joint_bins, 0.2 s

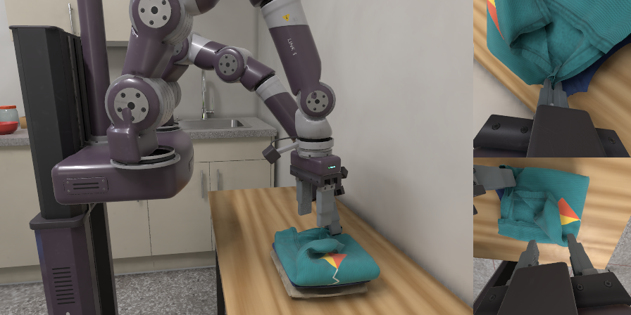R joints 11 18 26 114 4 20 -32, 383 -247 158, 4 2 -100, 29 -96 -1, 50. L joints -32 36 61 43 47 25 -172, 472 -145 69, 14 -45 -88, -25 85 -47, 5. Torso joints 734. Base. Camera 149 -835 421, 13 96 -23, 99 -14 -1

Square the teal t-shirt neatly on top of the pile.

125 139 126 115 120 133 114 135 128 128 128 128 128 128 128 0 128 128 128 128
